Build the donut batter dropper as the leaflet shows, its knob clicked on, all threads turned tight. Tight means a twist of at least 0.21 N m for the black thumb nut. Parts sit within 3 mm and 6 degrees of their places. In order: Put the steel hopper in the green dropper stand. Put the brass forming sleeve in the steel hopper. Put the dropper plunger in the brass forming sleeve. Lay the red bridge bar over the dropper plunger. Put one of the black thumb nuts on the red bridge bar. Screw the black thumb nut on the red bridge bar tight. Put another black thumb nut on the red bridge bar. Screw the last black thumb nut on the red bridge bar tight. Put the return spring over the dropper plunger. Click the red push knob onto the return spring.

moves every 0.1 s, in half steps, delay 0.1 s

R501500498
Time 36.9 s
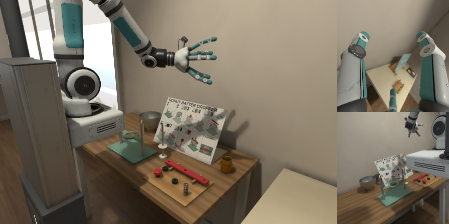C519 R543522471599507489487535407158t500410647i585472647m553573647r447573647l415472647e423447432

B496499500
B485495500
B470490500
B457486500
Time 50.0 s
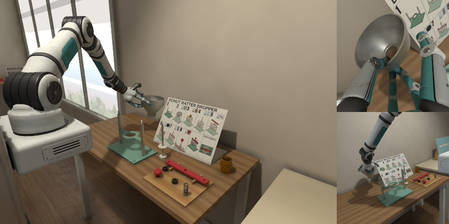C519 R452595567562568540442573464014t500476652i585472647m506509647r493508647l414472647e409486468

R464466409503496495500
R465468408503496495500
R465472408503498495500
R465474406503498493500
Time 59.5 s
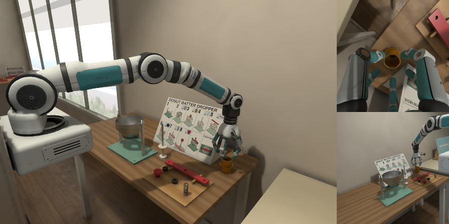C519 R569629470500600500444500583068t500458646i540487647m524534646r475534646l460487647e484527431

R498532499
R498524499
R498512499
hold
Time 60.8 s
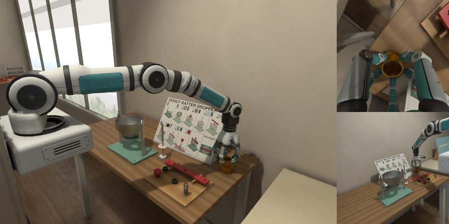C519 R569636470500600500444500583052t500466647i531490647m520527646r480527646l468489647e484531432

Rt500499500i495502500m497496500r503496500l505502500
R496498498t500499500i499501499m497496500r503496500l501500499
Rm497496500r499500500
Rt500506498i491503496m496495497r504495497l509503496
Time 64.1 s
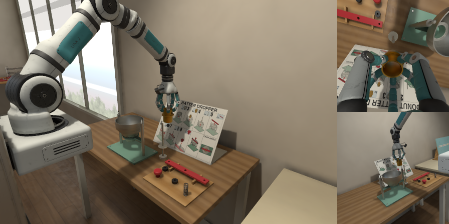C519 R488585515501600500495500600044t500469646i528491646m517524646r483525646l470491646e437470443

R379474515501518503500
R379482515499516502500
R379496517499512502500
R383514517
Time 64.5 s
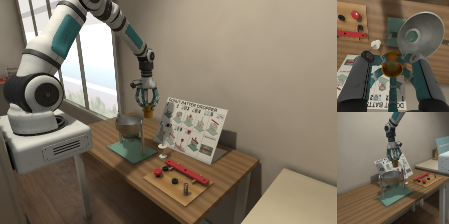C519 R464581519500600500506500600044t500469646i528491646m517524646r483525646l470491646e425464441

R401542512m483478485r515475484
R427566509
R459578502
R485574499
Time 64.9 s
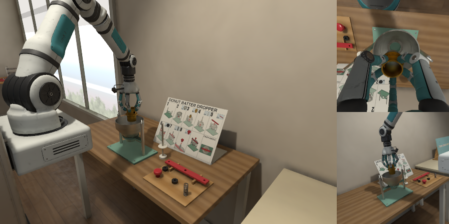C519 R445593522500600499507501600044t500469646i528491646m517524646r482525646l470491646e421467448

R499556497
R502536496
R500516496
hold
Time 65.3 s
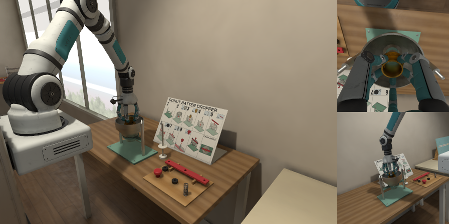C519 R444605522499600499507501600044t500469646i528492646m517524646r482525646l470491646e422471452

hold
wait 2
R501496498
hold
R502496496
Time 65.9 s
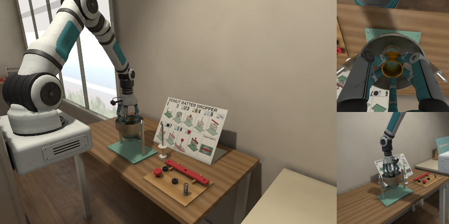C519 R444605522499600500507500600044t500469646i528492646m517524646r482525646l470491646e422471452

hold
R502496496
hold
Ri471510483m484478486l531513482
R499502497
R499514497
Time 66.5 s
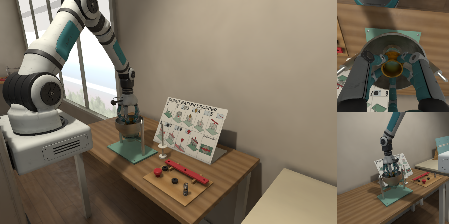C519 R444605522499600500507500600044t500469646i528492646m517524646r482525646l470491646e422471453

R501520498501500498500
R501518498
R499520497
R500528496
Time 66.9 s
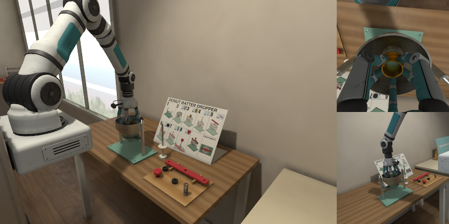C519 R444610522500600500507500600044t500469646i528492646m517524646r482525646l470491646e423474455

R500534496
R502534496
R501524498
hold
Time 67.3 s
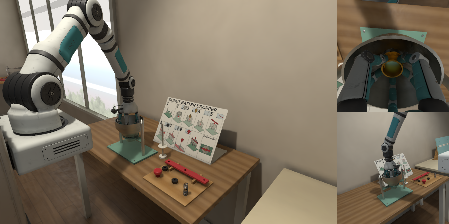C519 R444619522500600500507500600044t500469646i528492646m517524646r482525646l470491646e424478459

hold
hold
R499500497t500510496i484505493m491488494r508487494l516507493
R499500497500502500500t500501500i499500500m500499500r500499500l501500500
Rt500499500i501500500m500501500r500501500l499500500
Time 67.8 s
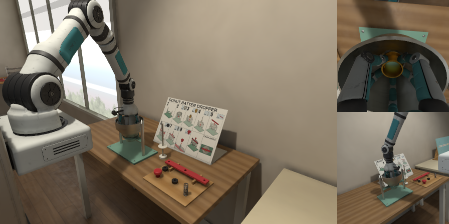C519 R444618522500600500508500600047t500468646i529491647m517525646r481526646l469490647e424478459

R500500496500500500500
Rt500499500m500500499r500500499
Ri501500500m501500500l500500499
Rt500497500i502499500m502502500r498501500l498499500
Ri502499500
Rt500499500
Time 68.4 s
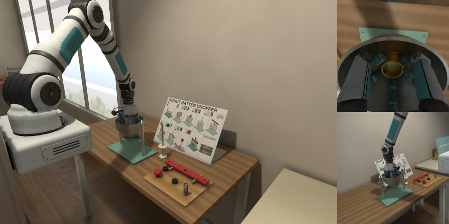C519 R444619522500600500508500600053t500465646i532491646m519527646r480528646l466489647e424478459

R501498498t500501500
hold
Ri502499500m501501500r500501500
R499480497t500499500
R499450497t500498500i502499500m501501500r499501500
R499426497i501499500m501501500r499501500
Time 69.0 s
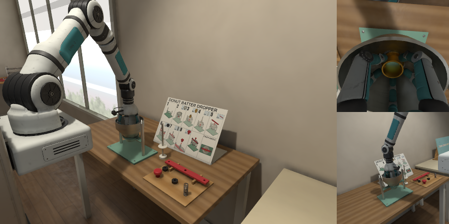C519 R444616522500600500508500600054t500465646i534490646m520528646r479528646l466489647e423476457

R500412496
R506410492502502501500
R515410487504502502500
R538420472512502503500
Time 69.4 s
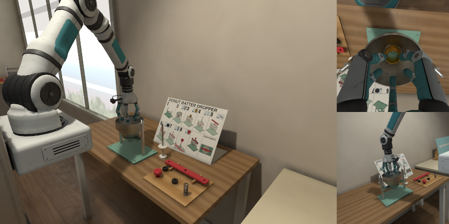C519 R445598521500600501509499600056t500464646i534489647m521529646r479529646l466489647e421466446

R568438451525504503500
R589458434534508503500
R596474429538508500500
R591488431537508498500
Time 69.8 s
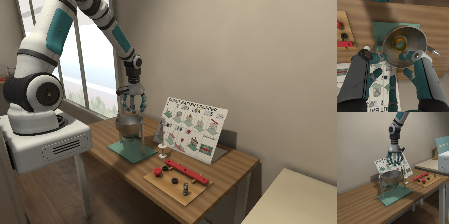C519 R463585509498597525513476596056t500464646i534489647m521529646r479529646l466489647e424457429

R580498441531508495500
R568506451528506493500
R558514459523504493500
R549520463520504494500
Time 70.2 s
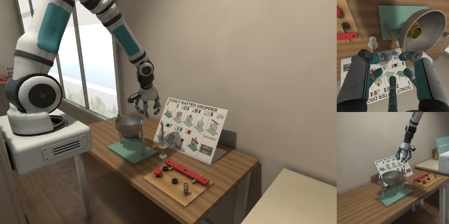C519 R479586499503589545517455588056t500464646i534489647m521529646r479529646l466489647e429455421

R539526470519504493500
R534530476517502493500
R527538482514500494500
R522544486512500493500
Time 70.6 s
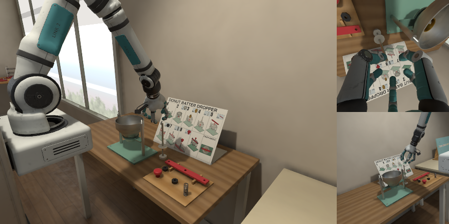C519 R486592495508583555516445582056t500464646i534489647m521529646r479529646l466489647e436458422

R515550492510500494500
R509546495509500495500
R505532498
R501516498
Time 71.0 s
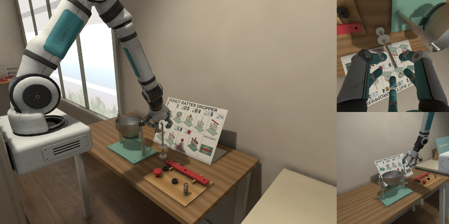C519 R490603493510579560514439578056t500464646i534489647m521529646r479529646l466489647e444464426

hold
R499500497
hold
hold
R502516510500498500500
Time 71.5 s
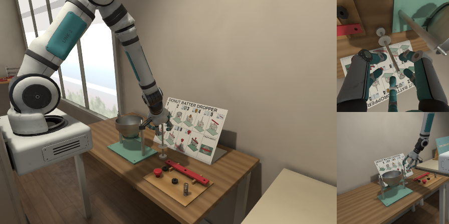C519 R490604493511579560514439578056t500464646i534489647m521529646r479529646l466489647e445464427

R504536520
R504544524
R503540521
R502532519501500498500
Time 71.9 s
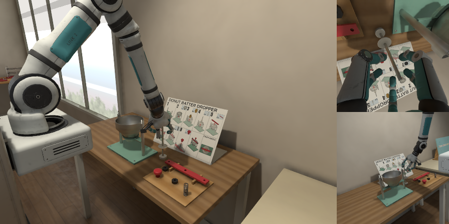C519 R491612498510579560514439578056t500464646i534489647m521529646r479529646l466489647e450471433

R503526512
R502514505
hold
hold
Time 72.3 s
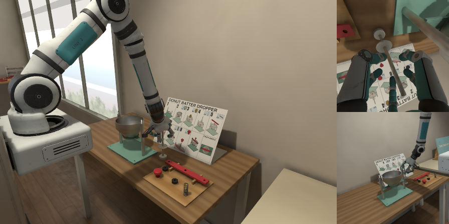C519 R491617501510579560513439578056t500464646i534489647m521529646r479529646l466489647e452474436

hold
Rt500510501m494491501r506492501
Rt500513504m495492502r505493502
Rt500513503m495492501r505493501
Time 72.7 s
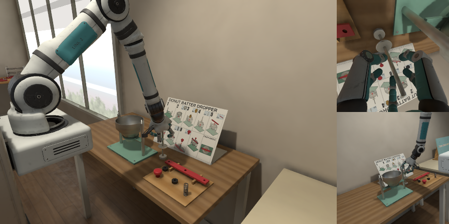C519 R491617501511579561513439578044t500471648i534489647m518524648r482525648l466489647e452474436

R499498497t500515500m494493501r506493501
Rt500518496m494493500r506493500
Rm494493500r506492500
Rt500510497m494492499r505492500
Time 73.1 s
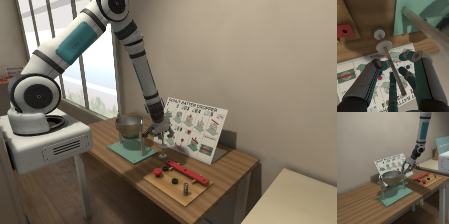C519 R491617501511579561513439578015t500492646i534489647m511516649r489516648l466489647e452474436

Rt500503499m494491498r506491499
Rt500502499m493490497r507490497
Rt500503498m493490496r509489495
Rt500504498m491489495r510488494
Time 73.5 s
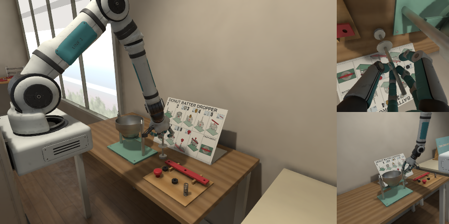C519 R491616501511579561513439578009t500492646i534489647m509511649r491511649l466489647e452474436

Rt500506496r510490493
R498498499t500508495
R498484499t500510495r509492494
R501468498
R501462498
